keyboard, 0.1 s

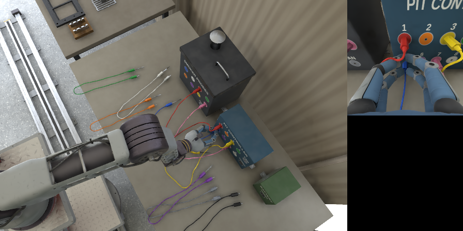R 181 1105 298, 80 37 48, 52 0 -85, 0, tips 18 -5 146, 18 6 146, -18 9 146, -18 -9 147. Base. Camera 1175, 0 95 32, 100 0 0

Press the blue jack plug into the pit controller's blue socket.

> a6 s3 thumb 0 -5 2 index 0 5 2 middle 0 6 2 ring 0 -5 1
